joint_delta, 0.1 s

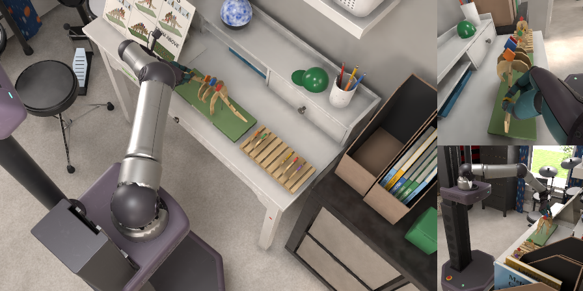R joints -34 87 36 50 92 -95 20, 588 311 101, 70 -17 -70, -25 -97 -1, 0, tips 15 36 124, 16 54 125, 7 45 63, -11 43 56, -22 42 51. Torso joints 744. Base. Camera -90 -402 1509, 33 29 -90, 64 -77 -1

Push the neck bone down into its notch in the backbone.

R500501500500500501500507t500496500i499509501m500500504r501497505l500498505 B500500500
